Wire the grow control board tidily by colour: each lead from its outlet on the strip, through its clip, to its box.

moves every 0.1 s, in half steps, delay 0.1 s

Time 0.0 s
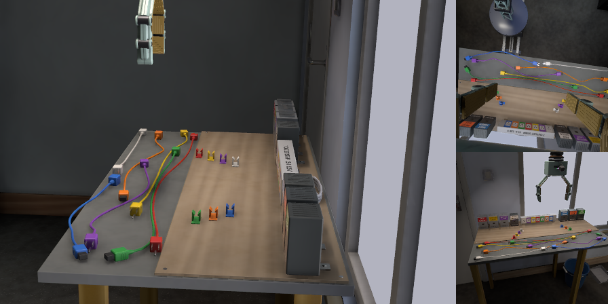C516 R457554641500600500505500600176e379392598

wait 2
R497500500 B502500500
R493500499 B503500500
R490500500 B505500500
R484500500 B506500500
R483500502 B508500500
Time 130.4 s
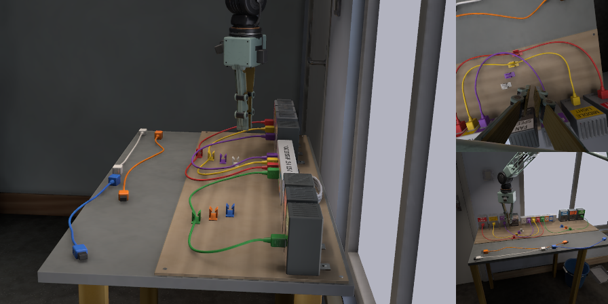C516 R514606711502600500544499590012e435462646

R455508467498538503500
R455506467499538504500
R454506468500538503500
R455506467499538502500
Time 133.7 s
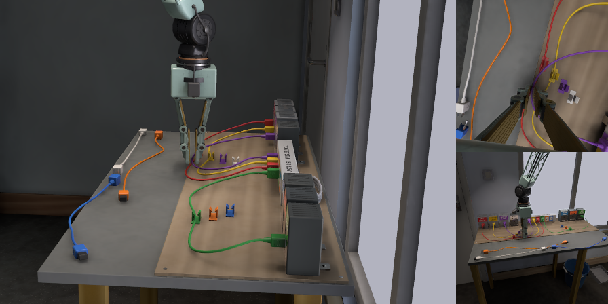C516 R480625686500600500600500508012e427444642

hold
hold
hold
hold
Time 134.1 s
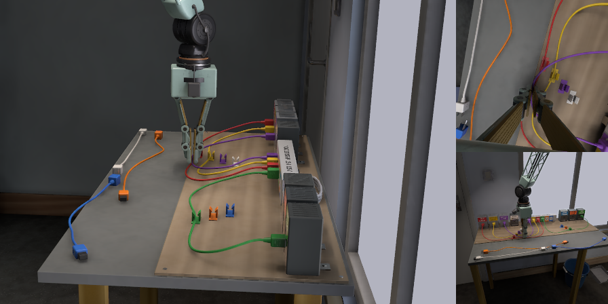C516 R480625686500600500600500508003e427444642

hold
R500476500
R503452500500504500500
R518440499502512501500
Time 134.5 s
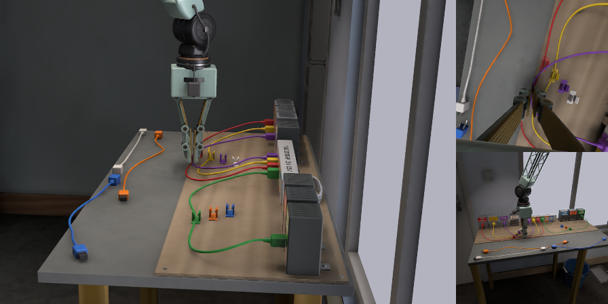C516 R480624686500600500600500508003e427443642

R537456501502524501500
R554480502499532502500
R562496503499538502500
R564506502500540500500
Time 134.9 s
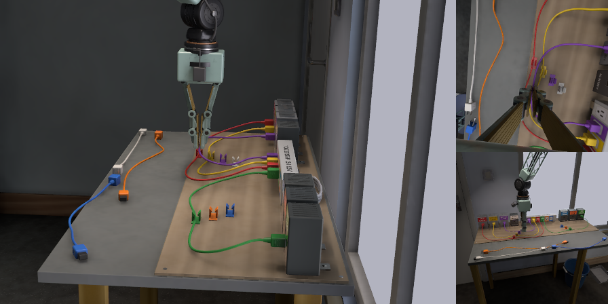C516 R486614686499600500600501494003e427439638

R560512502501538498500
R544524502501526496500
R526536500501516496500
R511530499
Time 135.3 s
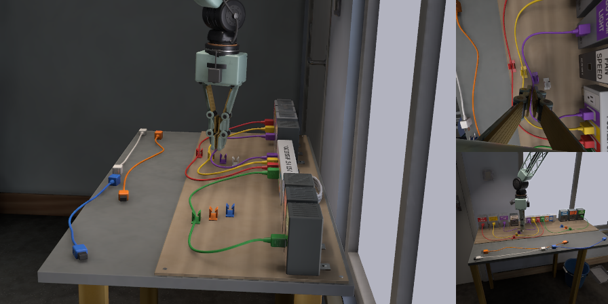C516 R498616686498600499595502469003e434447637

R503510500
hold
hold
hold
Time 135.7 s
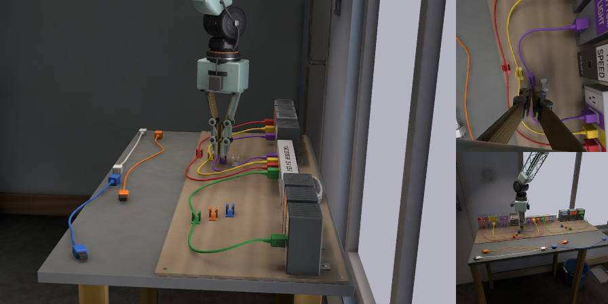C516 R499620686500600500594500466003e435449638

R500500500496500502500
R500500500492500504500
R502502501489500504500
R500502500488500503500
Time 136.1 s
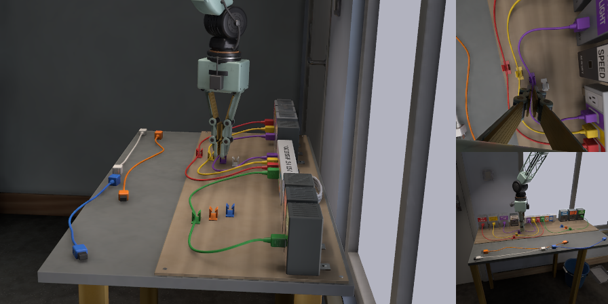C516 R499620687499600498594501466003e435451638

R502500501488500503500
R500498500488500503500
R500500500489500504500
R500502500489500504500
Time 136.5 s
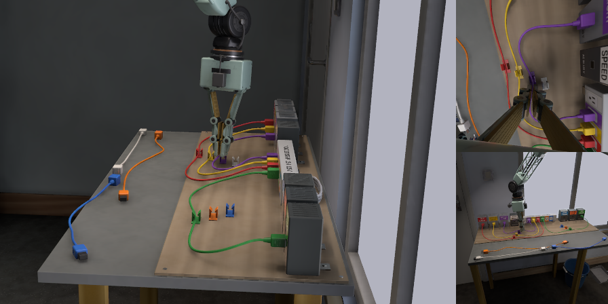C516 R499620686496599489594500466003e435455642

R502500501488500503500
R500502500489502501500
R500510500492500501500
R500520500
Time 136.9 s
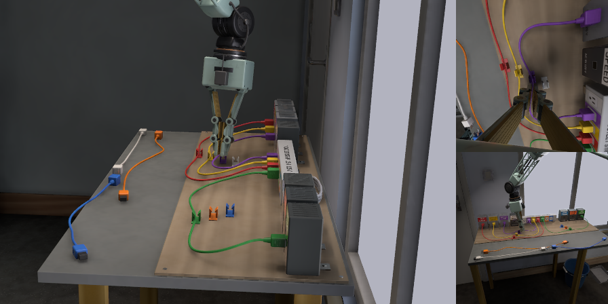C516 R499620687493598482594500465003e435461645

R502522501
R501520498
R501512498
hold
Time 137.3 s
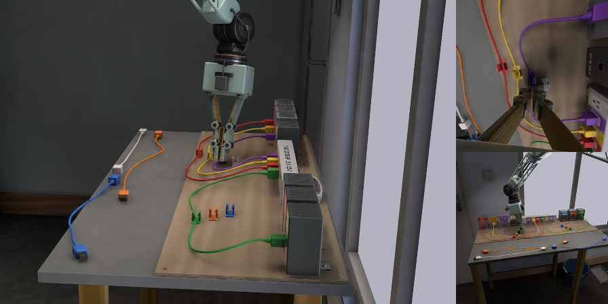C516 R499624687493598480594500466003e436465646

hold
hold
R499500502500500500523
R496500502
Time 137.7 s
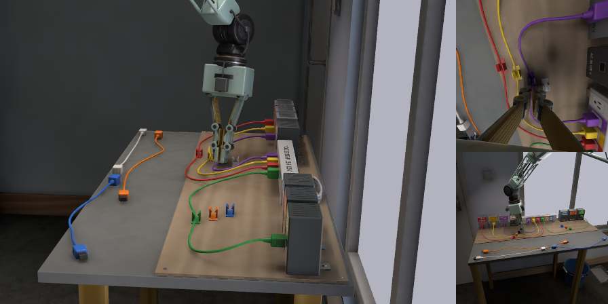C516 R499624686493598480594500466003e436465646

R493500502
R493500502
hold
hold
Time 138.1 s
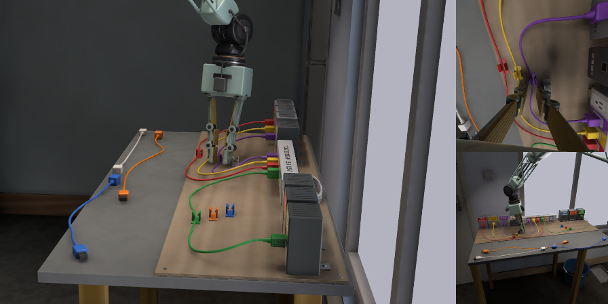C516 R498624687493598480594500466026e436464647

hold
R501474506
R503448512500498500510
R498436522502488501500
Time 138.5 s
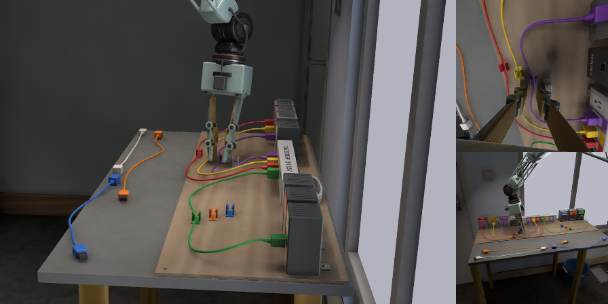C516 R499621688493598480594500466026e435463647

R492450527502478501500
R485474529500468500500
R480490528501464498500
R479500527503462500500
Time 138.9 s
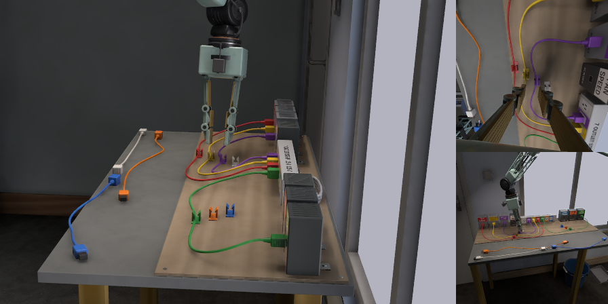C516 R496613693497598480598500483036e431457648

R480498528503460500500
R480498528502460501500
R480500528502460501500
R480498525503462500500
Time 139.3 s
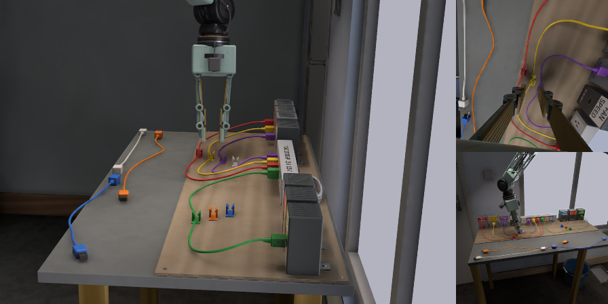C516 R492613699502598482599500511036e426454651

R479498527503462500500
R480498528504462501500
R480500528503462502500
R479498527503460502500
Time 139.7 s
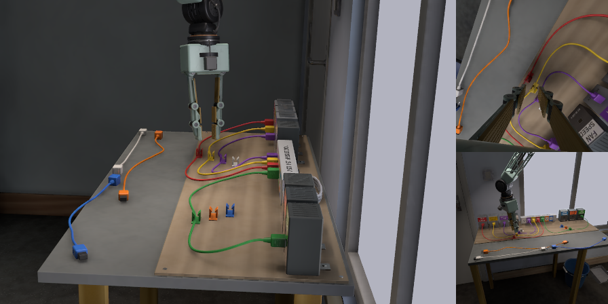C516 R488612704506599485592500538036e421451654

R480500528502460501500
R482500526502462501500
R479500527503462502500
R479498527503462502500
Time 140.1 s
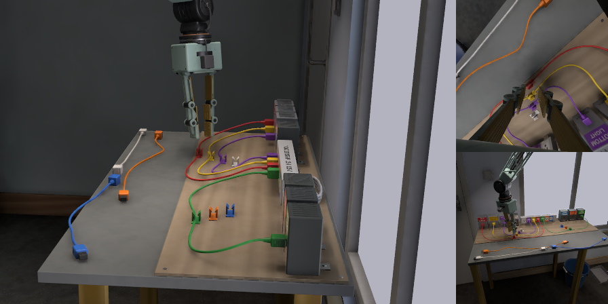C516 R484612710509599488578500562036e418449656

R480498528503462502500
R480500528502460501500
R480500528502460501500
R479498527503462502500
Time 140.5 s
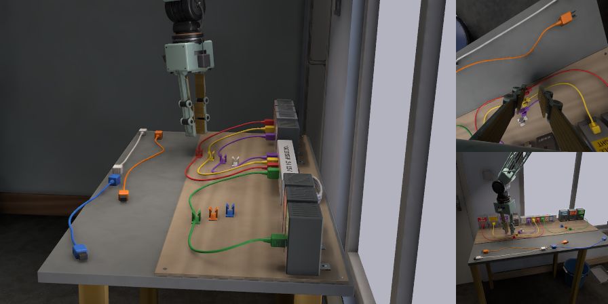C516 R480612715511599492557500582036e415447658

R480498528502462504500
R482498526502462504500
R479500527502462504500
R479500527502462501500
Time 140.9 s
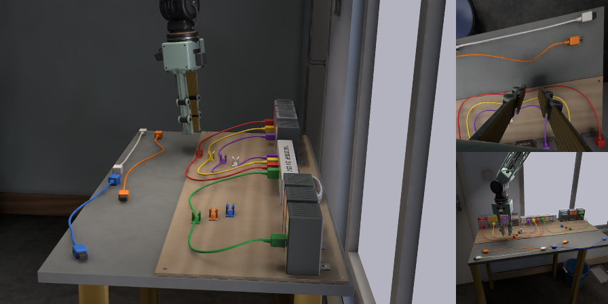C516 R476612721510599496533501595036e412446659

R480500528502460501500
R480498528500460503500
R480500525502462504500
R479500527502462504500
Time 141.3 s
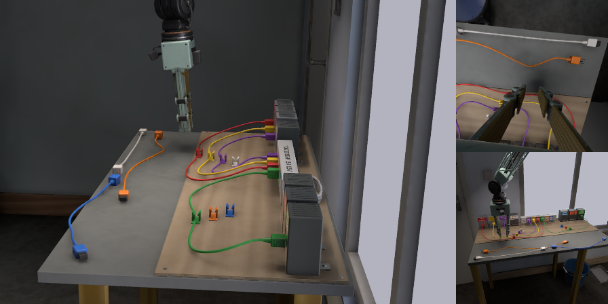C516 R472612727510599499505501600036e410446661

R479500527500462503500
R480498528500462503500
R480500528500462503500
R480500528500460503500
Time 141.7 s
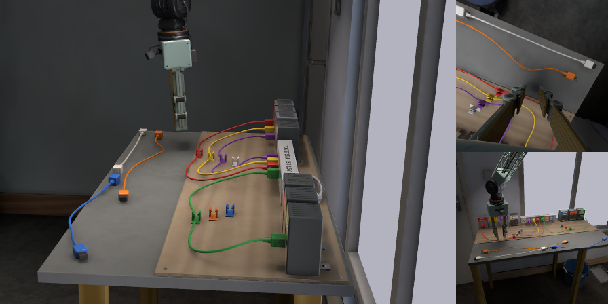C516 R468612732508600501477500597036e408447663

R479500527500460503500
R479498527500462503500
R480498528500462503500
R480500528499462504500
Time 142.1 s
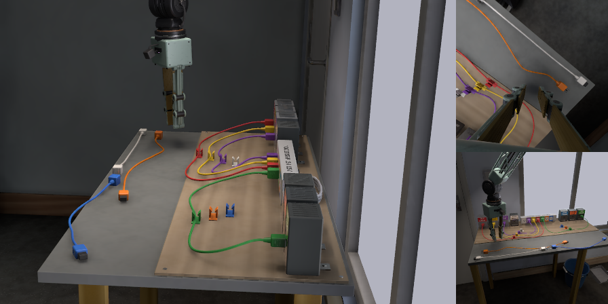C516 R464611738506600503451500587036e406448665

R479500527498462503500
R479500527499462502500
R479500527499460502500
R482502526500460503500
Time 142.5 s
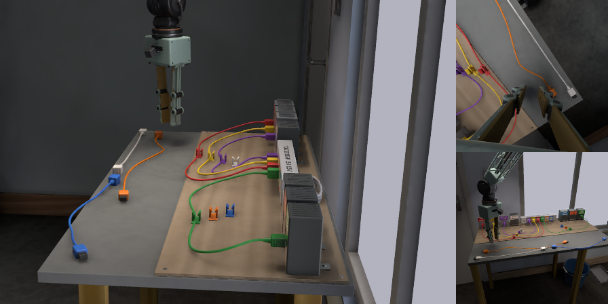C516 R459611744503600502428501570036e404450668

R482504526500462503500
R480508525499462502500
R480510525499462502500
R483512525499462502500
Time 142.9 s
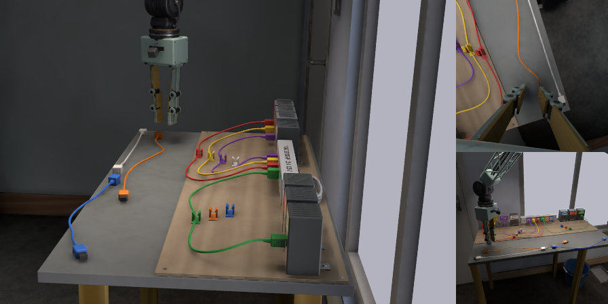C516 R455612749501600502412500547036e402453671

R481514524499462502500
R480516525500462500500
R481514524498462499500
R485512519498468499500
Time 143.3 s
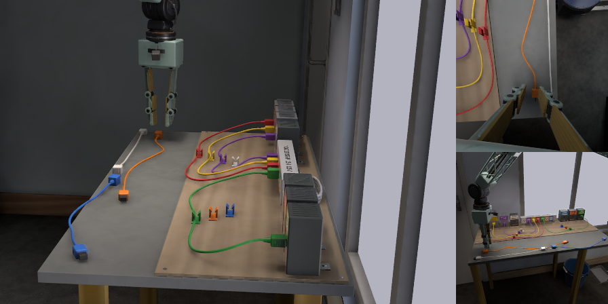C516 R451615754500600501402500521036e401458675

R490510515499476502500
hold
R500502503502496501500
hold
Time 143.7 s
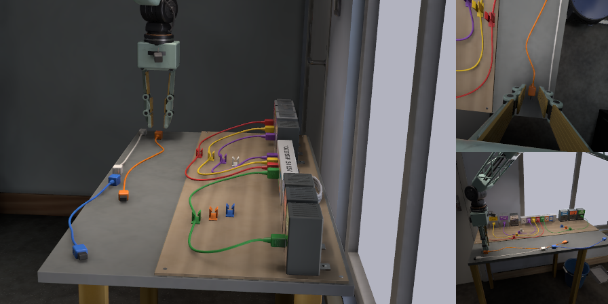C516 R450617756500600499400500506036e399461677

R500498500
R500502500
R499516502500502500500
R499534502
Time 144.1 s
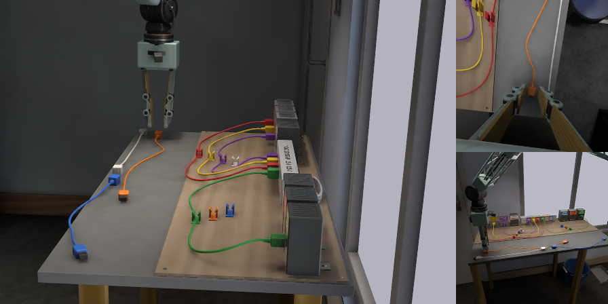C516 R450617756500600500400500506036e399461677

R499542502500502500500
R500536500
R500520500
R500508500
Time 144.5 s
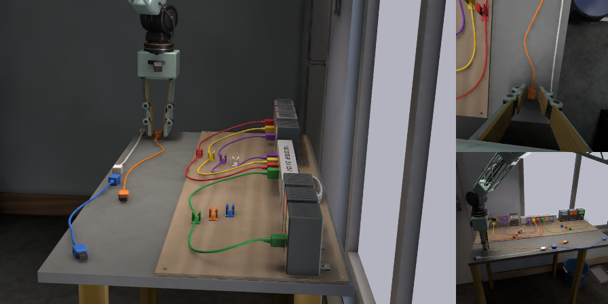C516 R450625757499600500400499507036e400466679

hold
R500500500501500498463
hold
hold
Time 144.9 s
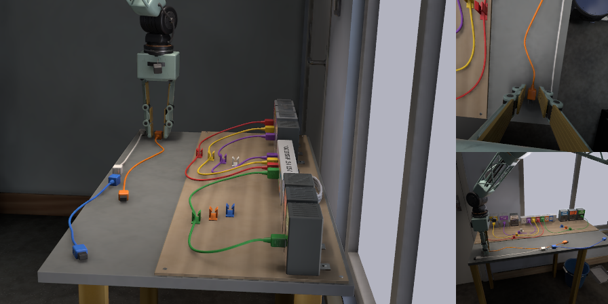C516 R450625757500600500400500507034e400466679

hold
hold
hold
hold
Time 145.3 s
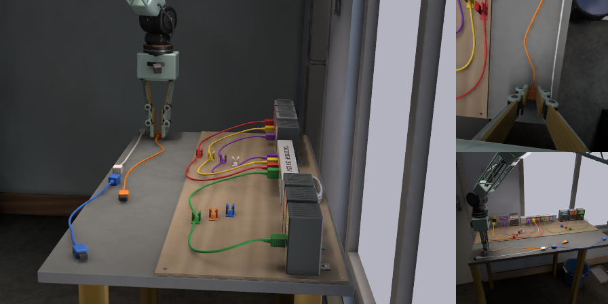C516 R450625757500600500400500507021e400466679

hold
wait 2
R501472498
R508446493500504500500
R531428474499512502500
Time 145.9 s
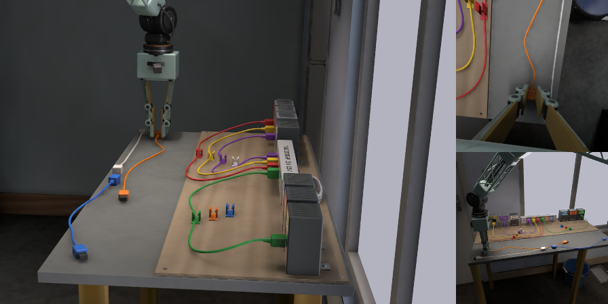C516 R450624757500600500400500507021e400465678

R557438453499522502500
R576446440498528503500
R579448435499532502500
R577456431497534500500
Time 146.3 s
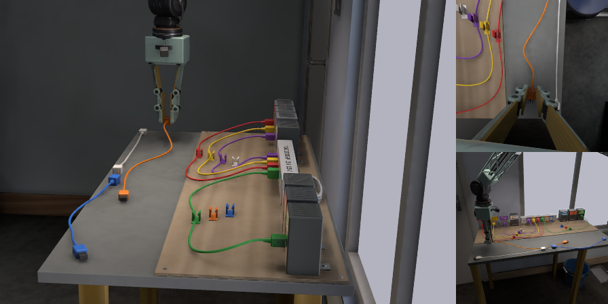C516 R459610749500600501402500521021e404455671

R574462423498534499500
R565470414498532499500
R557480405498532499500
R548494398497532500500
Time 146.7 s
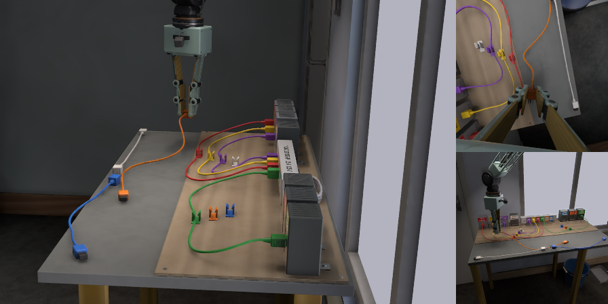C516 R474602733500600501410499543021e413448660

R540500394497532500500
R536506393497532500500
R534504392497532500500
R534504392497532500500
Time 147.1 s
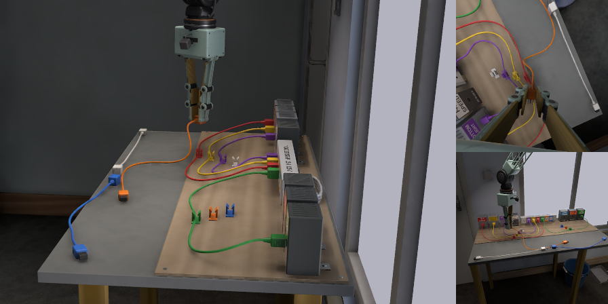C516 R483602712500600502422499563021e419440648

R534504392497532500500
R534504392497532500500
R534506392496532502500
R536506390497532500500
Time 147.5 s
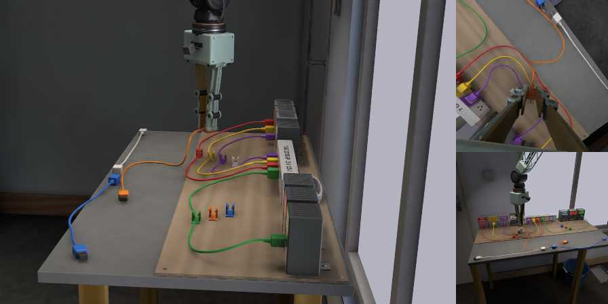C516 R490603689500600502439499579021e425434636

R536506390497530500500
R534506392497530500500
R535504395497532500500
R536504393497532500500
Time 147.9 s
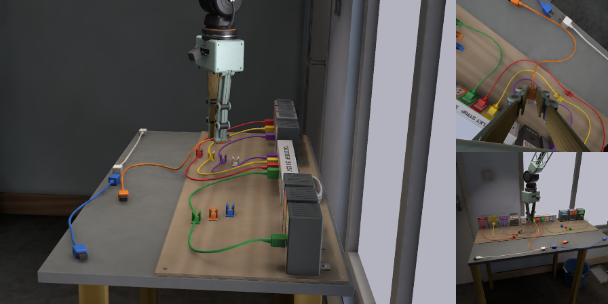C516 R497604667500600502458499591021e432431623

R534506392497532500500
R534506392497530500500
R534506392497532500500
R536504393497532500500
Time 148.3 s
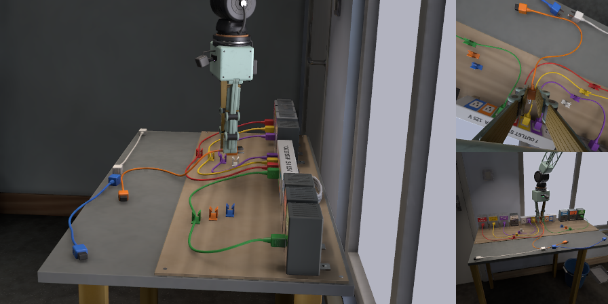C516 R505605645500600501480499598021e438429610

R539508399497530500500
R545522418496522499500
R551536446497516498500
R550540473
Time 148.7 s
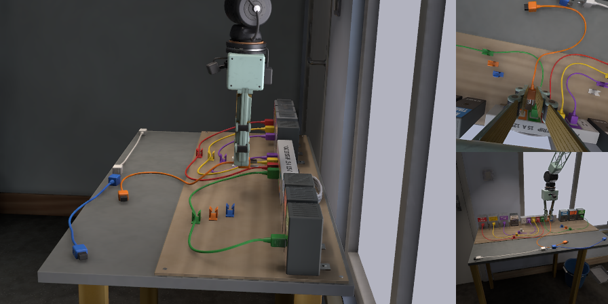C516 R512607624499600501501499600021e445430597

R540536491
R526522500
hold
hold
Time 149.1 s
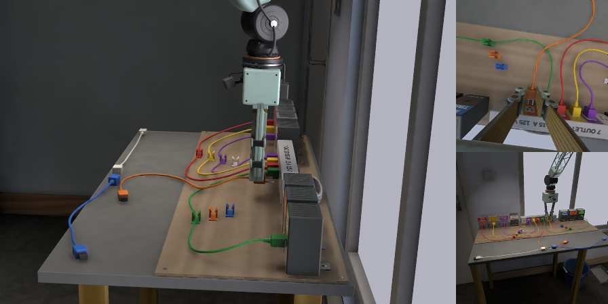C516 R521614620499600500504500600021e451438596

hold
hold
R514498501
R527498501
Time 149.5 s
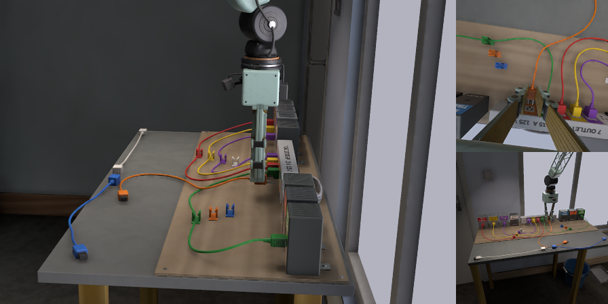C516 R521614621501600500504500600021e450438596

R534500499500500500500
R530502498500500497500
R521502499
hold
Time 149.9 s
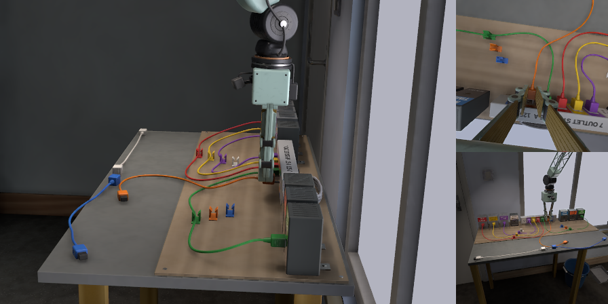C516 R526614620499600499504501600021e452441596

R507502501501500496500
R507500501
hold
R510500500
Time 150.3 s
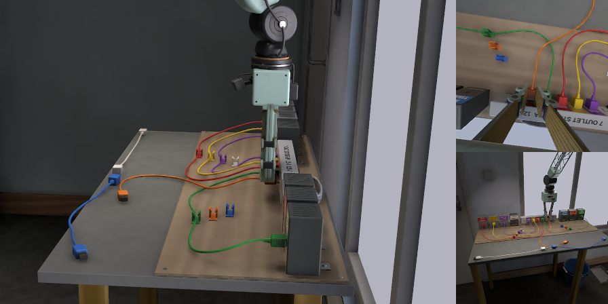C516 R527614620501600500504500600021e452441595

R518500499501500496500
R528500500501500493500
R536500500501500493500
R541500499500500490500
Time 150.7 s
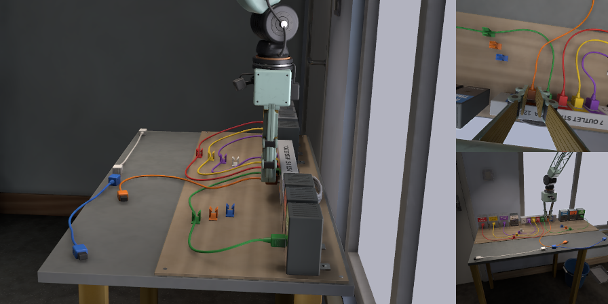C516 R527614620501600500504500600021e453442595

hold
R533500500
R533500500
hold
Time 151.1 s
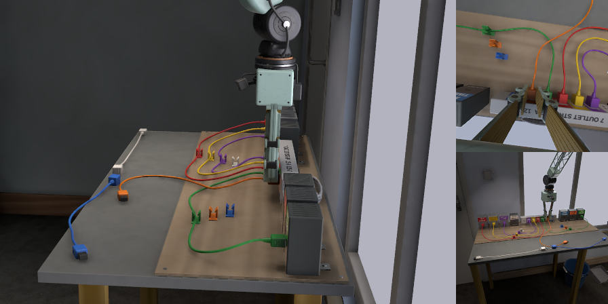C516 R529614620501600500505500600021e453442595

R523500500501498493500
R513500500501498496500
R504500501500498500500
R496500499500498503500
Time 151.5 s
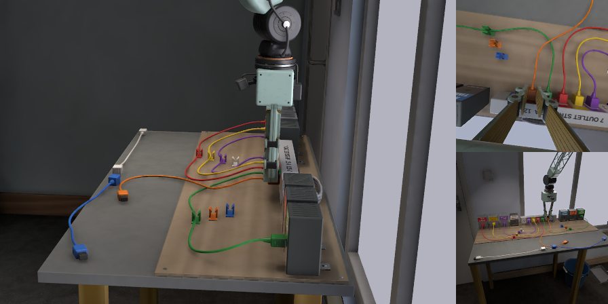C516 R529614620501600500505500600021e453442595

R496500499
hold
hold
R496500499500500503510
hold
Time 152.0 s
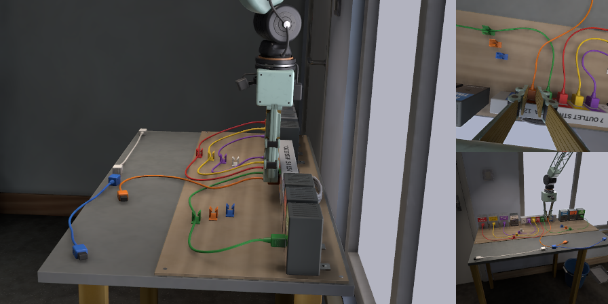C516 R529614620500600500504500600021e453442595

hold
hold
hold
hold
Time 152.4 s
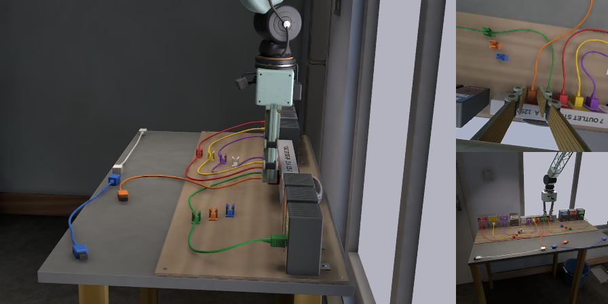C516 R528614620500600500505500600031e453442595

hold
hold
R486478502
R470454502498502499505
R442450500498516499500
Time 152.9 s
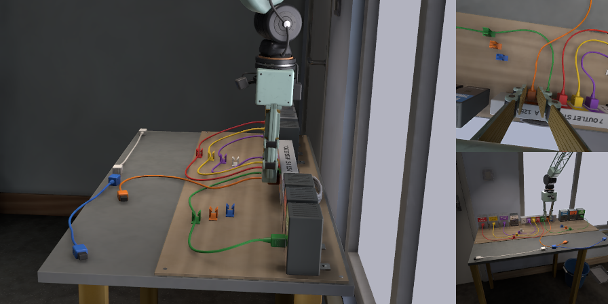C516 R527613620499600500505500600031e452441595

R420470498500528500500
R406494497500536503500
R401502496500540503500
R403508497500542503500
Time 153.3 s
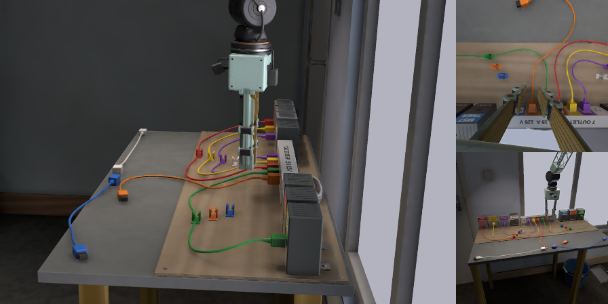C516 R512606620501600501521499598036e444428595

R406510497499540504500
R406508497499540504500
R406510497499540504500
R403510497499540504500
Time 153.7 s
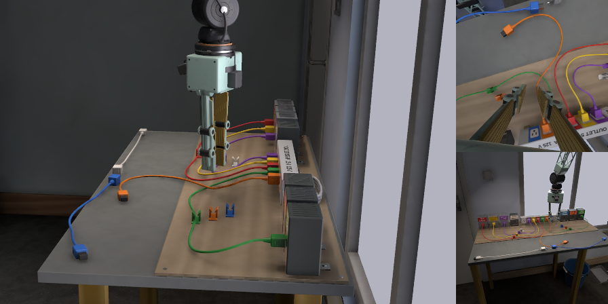C516 R493608620501600501548499588036e437421597

R404510498499540504500
R406510497500540503500
R406508497500540503500
R406510497499540504500
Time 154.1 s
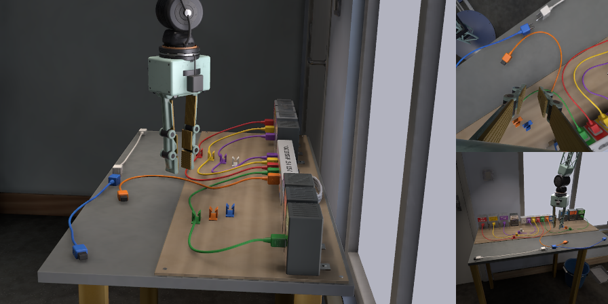C516 R473610619501600501571499570036e431416601

R407514495499540504500
R408520496499540504500
R413524497500538503500
R430528498500532503500
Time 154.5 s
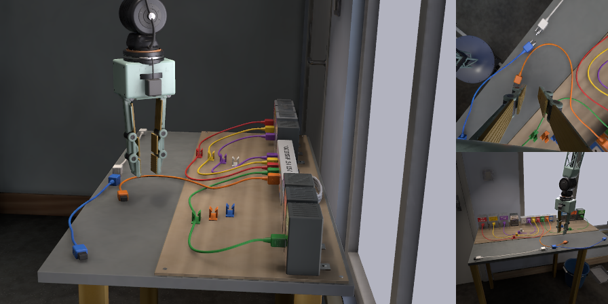C516 R454612619501600500589499546036e427413605

R447524496499524504500
R472514496498514503500
hold
hold
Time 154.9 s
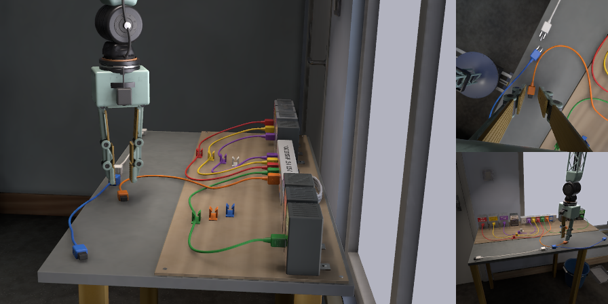C516 R442617618501600500596499529036e427416610

R502500501
hold
hold
R500518500500502500500
